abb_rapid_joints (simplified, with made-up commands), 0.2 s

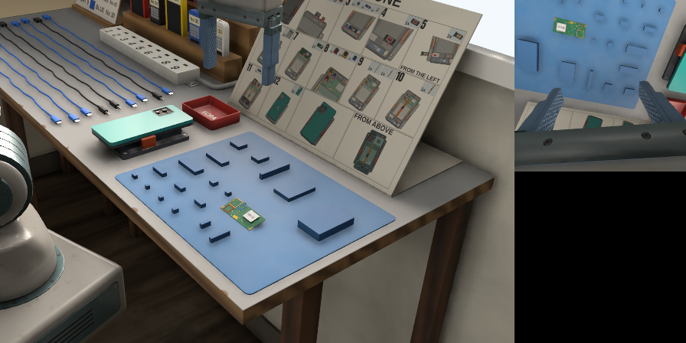R joints 34 -4 1 109 0 75 -33, 358 -198 193, 0 0 -100, 2 100 0, 92. Torso joints 389. Camera -329 -668 509, 73 46 -50, 55 -84 3
MoveAbsJ [34.4,-4.3,0.8,109.0,0.0,75.3,-32.5], v10, fine, tool0;
g_MoveTo 92.1;
Set_torso [388.7];

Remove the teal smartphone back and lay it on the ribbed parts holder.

MoveAbsJ [32.2,-6.2,3.5,112.2,0.3,74.0,-24.8], v200, fine, tool0;
g_MoveTo 86.0;
